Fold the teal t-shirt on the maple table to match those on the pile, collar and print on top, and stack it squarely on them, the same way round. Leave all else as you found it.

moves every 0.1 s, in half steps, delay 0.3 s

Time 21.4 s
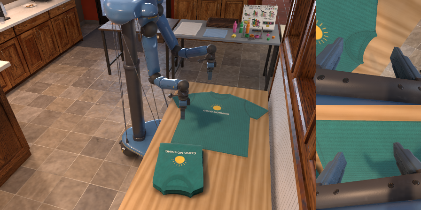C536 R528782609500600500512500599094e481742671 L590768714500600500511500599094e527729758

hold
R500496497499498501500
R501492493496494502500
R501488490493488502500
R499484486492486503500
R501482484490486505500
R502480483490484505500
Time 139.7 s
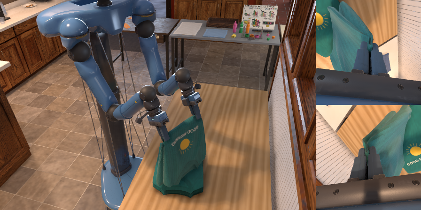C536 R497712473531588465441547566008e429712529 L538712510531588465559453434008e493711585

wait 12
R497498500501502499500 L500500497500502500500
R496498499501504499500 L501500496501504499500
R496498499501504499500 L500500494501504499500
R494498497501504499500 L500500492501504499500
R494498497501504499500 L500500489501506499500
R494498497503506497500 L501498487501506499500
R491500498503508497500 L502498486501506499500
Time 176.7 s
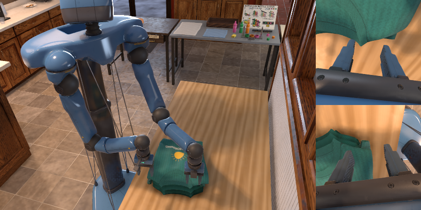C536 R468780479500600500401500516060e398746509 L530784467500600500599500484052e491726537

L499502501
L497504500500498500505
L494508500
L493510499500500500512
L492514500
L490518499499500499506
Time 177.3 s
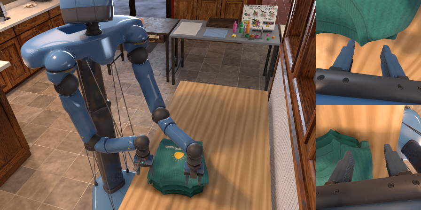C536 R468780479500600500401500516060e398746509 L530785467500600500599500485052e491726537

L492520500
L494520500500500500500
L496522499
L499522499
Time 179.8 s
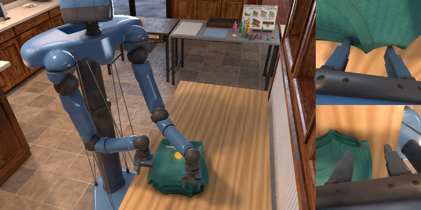C536 R468779479500600500401500516060e398746509 L528795468500600500599500484067e490727538

L501506501500500500490
L501506501500500500490
L500506500500500500490
hold
hold
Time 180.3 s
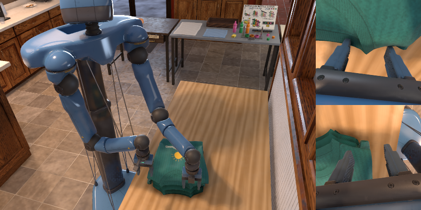C536 R467780479500600500401500516060e398746509 L528795468500600500599500484068e490727537

L503504500499500499492
hold
hold
hold
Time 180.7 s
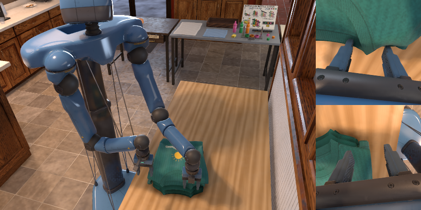C536 R467780479500600500401500516060e398746509 L528795468500600500599500484058e490727537

L501504501499500499492
hold
hold
L503506500501500499491
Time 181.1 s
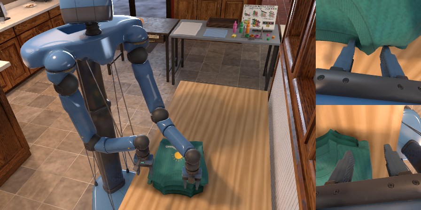C536 R467780479500600500401500516060e398746509 L528795468500600500599500484042e490727538

hold
hold
L503504500499500499492
hold
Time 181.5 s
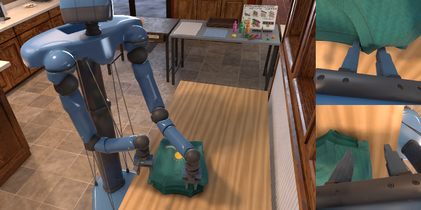C536 R467779479500600500401500516060e398746509 L528795468500600500599500484034e490727537

hold
L503504500500500500492
hold
hold
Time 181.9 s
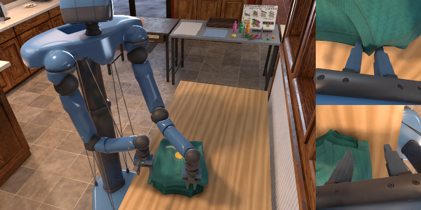C536 R467780479500600500401500516060e398746509 L528795468500600500599500484026e490727537

L503504500499500499493
hold
hold
L503504500500500497494
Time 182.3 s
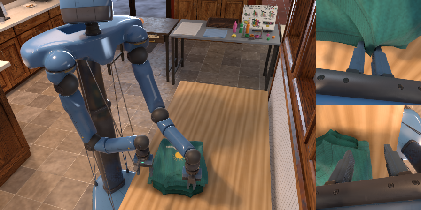C536 R467780479500600500401500516060e398746509 L528795468499600500599501484012e490727537

L503504500501500499494
L501504501500500500500
hold
hold
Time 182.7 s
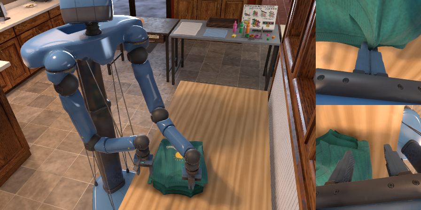C536 R467780479500600500401500516060e398746509 L528795468500600501599500484005e490727537

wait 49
L502498504
L503490508
L502482513
L501476514
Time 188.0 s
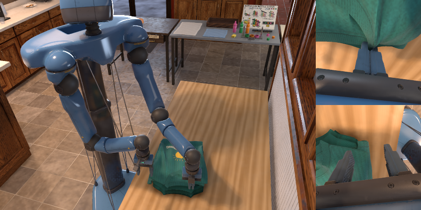C536 R467780479500600500401500516060e398746509 L528795468500600500599500485005e490727538

L501476517
L504474520
L504474525
L506474529
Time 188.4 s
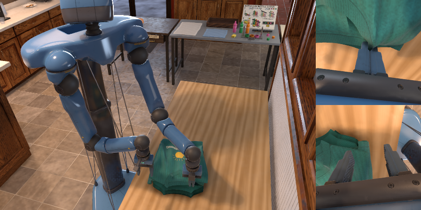C536 R468780479500600500401500516060e398746509 L529791471500600500599500485005e489730541

L507474534
L507474536
L506476538
L506478541
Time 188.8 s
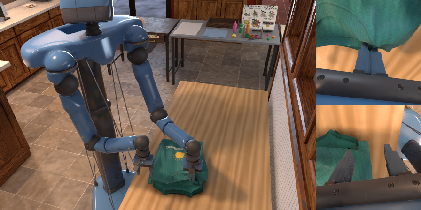C536 R468780479500600500401500516060e398746509 L530785477500600500599500485005e488733546

L508480542
L509482541
L509484541499500499500
L507484539497500497500
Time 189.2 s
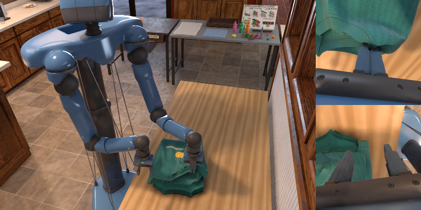C536 R468780479500600500401500516060e398746509 L531780486500600500599500484005e487736551

L506486538497500497500
L506488535497500497500
L506490535496500496500
L506490532496500496500
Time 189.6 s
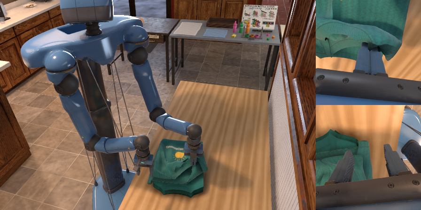C536 R468780479500600500401500516060e398746509 L533776494502600498599498485005e485739558

L504492528497500497500
L504494525497500497500
L505496521497500497500
L504498517497500497500
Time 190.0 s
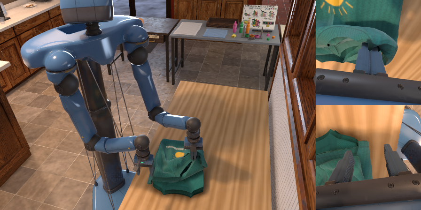C536 R468780479500600500401500516060e398746509 L534774502504600495599495485005e483742563

L502498510
hold
hold
hold
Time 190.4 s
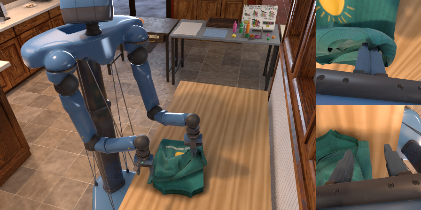C536 R468780479500600500401500516060e398746509 L535773506506600492599493485005e481743566

hold
R500494500e500494500 L500492500e500494500
R500480500e500480500 L500480500e500480500
R500464500e500466500 L500464500e500466500
R500454500e501460499 L499454501e501460499
R500448500e504460498 L499448501e501458499
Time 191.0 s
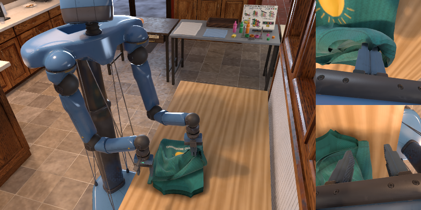C536 R468778479500600500401500516060e398744509 L535772506506600492599493485005e481741566

R499454501e501460499 L500454500e501460499
R499462501e500460500 L500460500e500460500
R500462500e500460500 L500462500e500460500
R500460500e500460500 L500460500e500460500
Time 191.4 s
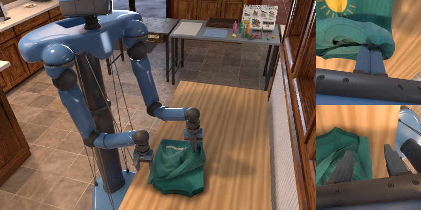C536 R468768479500600500401500516060e398735509 L535761506506599492599493485005e482732566

R500466500e499460501 L500464500e499460501
R499478501e496466502 L499478501e496466504
L499492501
hold
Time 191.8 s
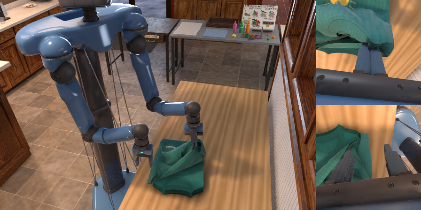C536 R468759479500600500401500516060e398726509 L535753506506600492599493485005e482723566

hold
R501498499
hold
hold
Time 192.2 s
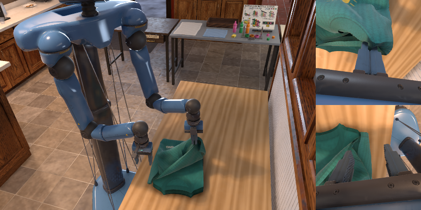C536 R467758479500600500401500516060e398724509 L535751506506600492599493485005e481721566

hold
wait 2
L500500500
hold
hold
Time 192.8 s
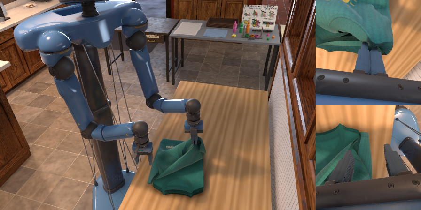C536 R468758479500600500401500516060e398724509 L535751506506600492599493485005e481721566

R501502501500500500492
R500506503
R502510504500500500483
R504514504
R504518504500500500483
R506520505
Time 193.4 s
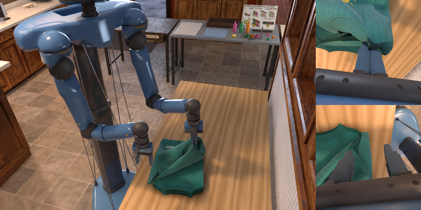C536 R468759480500600500401500516048e398724509 L535751506506600492599493485005e481721566

R507524507500500500488
R509528505
R509530508500500500490
R510532509
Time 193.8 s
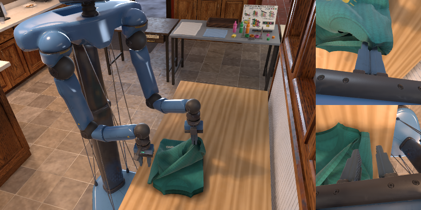C536 R469764481500600500401500516019e397724509 L535751506506600492599493485005e481721566

R512534508499500499497
R513534507
R512536508500500500495
R513536509
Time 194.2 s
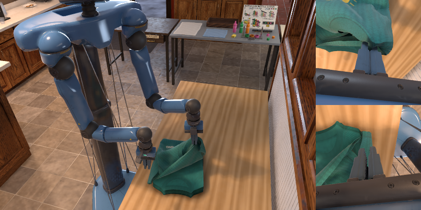C536 R472771483500600500401500516001e398724510 L535751506506600492599493485005e481721566

R515536508
R515534508
R517534508
R517532508
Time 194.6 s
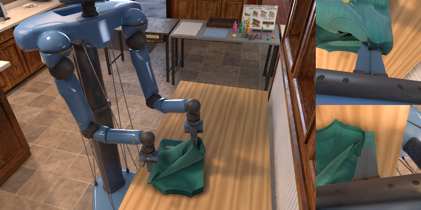C536 R475780484499600500401499516000e399724510 L535751506506600492599493485005e481721566

R517530508
R513528507
R509526502
R504524501
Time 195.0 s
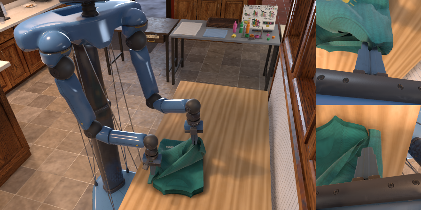C536 R479787486500600500401500516000e403723509 L535751506506600492599493485005e481721566

R501522501
R499520501
R500516500
R500510500
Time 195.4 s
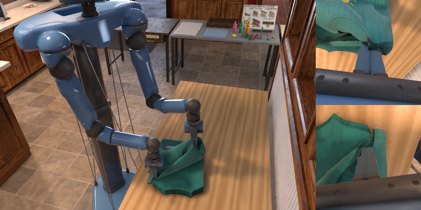C536 R480793486500600500401500516000e404722509 L535751506506600492599493485005e481721566

R500506500
hold
hold
hold
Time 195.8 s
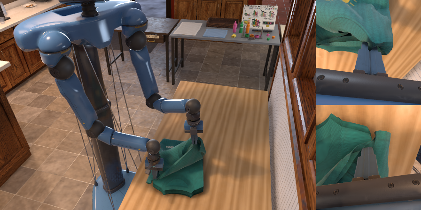C536 R480795486500600500401500516000e405722509 L535751506506600492599493485005e481721566

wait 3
L502500504500500500496
L503500506
L503500508
L503498511500500500509
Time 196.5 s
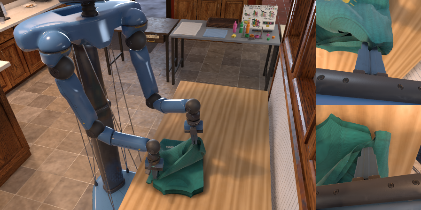C536 R480795486500600500401500516000e405722509 L535751507506600492599493485005e481721567

L505500513
L505500513500500500497
L505500515
L504500517
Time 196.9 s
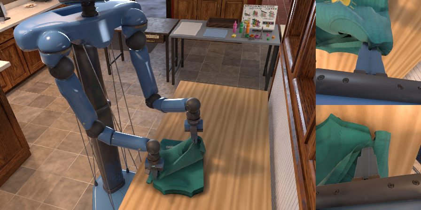C536 R480795486500600500401500516000e405722509 L536751509506599492599493485004e481721568

L504500517499500499497
L505500518
L507500520
L507500520
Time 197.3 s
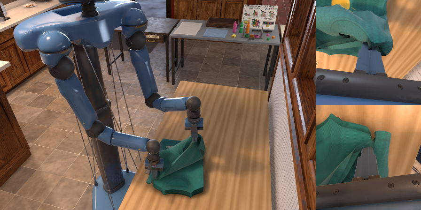C536 R480795486500600500401500516000e405722509 L536751513506599491599492485004e480722570

L507500520500502500509
L505500518
L505502518500500500509
L505500518
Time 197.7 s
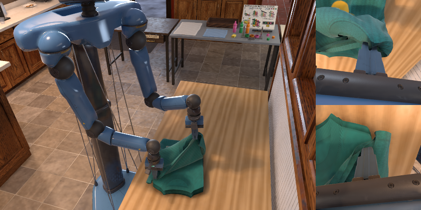C536 R480795486500600500401500516000e405722509 L538751517507599491598492484005e479723572

L506500517
L506500517
L505500515499500499500
L503500514
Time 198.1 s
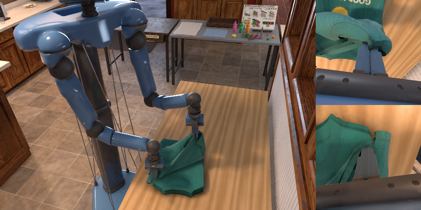C536 R480795486500600500401500516000e405722509 L539752521507599490598492484005e478723574

L503500514
L503500511
L505500510
L505500507
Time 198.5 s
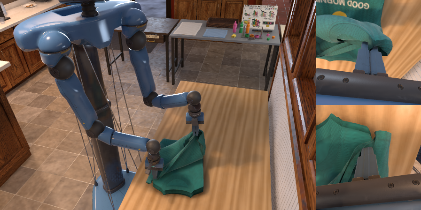C536 R480795486500600500401500516000e405722509 L539752525507599490598491485005e477724576

L502500504
hold
hold
hold
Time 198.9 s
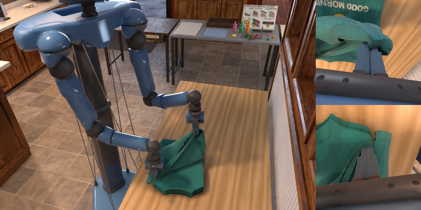C536 R480795486500600500401500516000e405722509 L540752526507599490598491485005e477724577

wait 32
L503498503
L503498506
L505500507
L505500510
L506500511
L508500512
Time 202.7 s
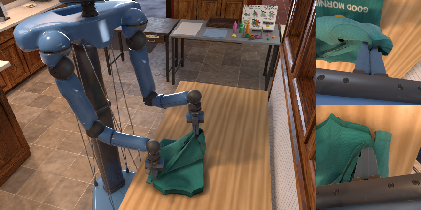C536 R480795486500600500401500516000e405722509 L540752527507599490598491485005e477724577

L508500512
L506498514
L506498514
L508498512
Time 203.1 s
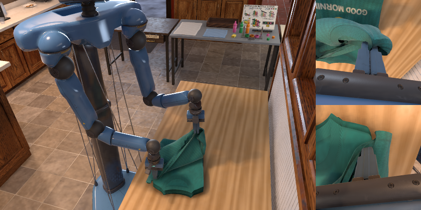C536 R480795486500600500401500516000e405722509 L541752529507599489598492485005e476724578

L508500512
L508500512
L506498511
L506498511
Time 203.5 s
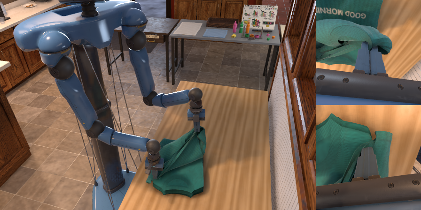C536 R480795487500600500401500516000e405722509 L542752532507599489598492485006e476724578

L506498508
L505498507
hold
hold
